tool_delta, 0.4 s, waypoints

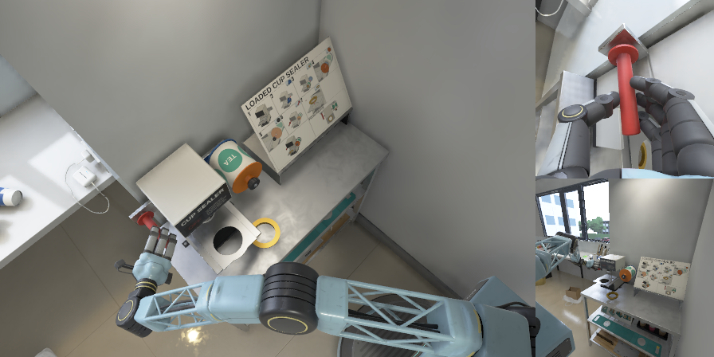R -424 1093 345, -5 42 91, 57 -73 37, 19, tips 0 -18 173, 30 16 176, 0 25 179, -30 9 174. Base. Camera 1281, -6 89 45, 100 7 0

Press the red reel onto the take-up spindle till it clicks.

R496502498501499500485t500529484i500485495m500476492r500491496 B500500500
